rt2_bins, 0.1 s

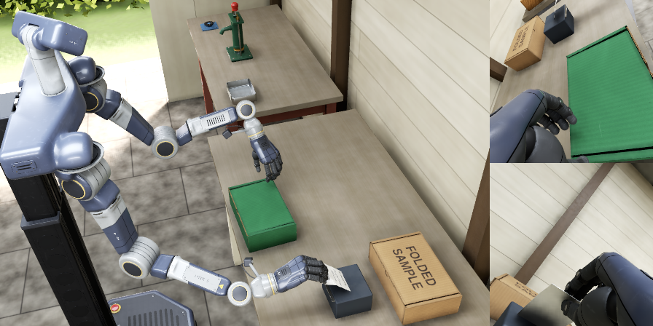R 651 -385 145, 86 2 -51, 51 2 86, 0, tips 15 43 123, 21 54 125, 4 54 125, -12 50 120, -27 52 109. L 599 100 128, -3 7 -100, -41 91 7, 45, tips 15 -17 124, 21 -77 126, 4 -77 126, -12 -77 122, -27 -80 109. Base. Camera 340 -1298 1314, 11 77 -62, 98 -20 -8

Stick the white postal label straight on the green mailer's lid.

0 123 142 133 128 129 130 255 128 128 128 128 128 128 128 128 128 128 128 128 128 128 128 128 128 128 128 128 128 135 128 128 128 128 128 128 128 128 128 128 128 128 128 128 128 128 128 128
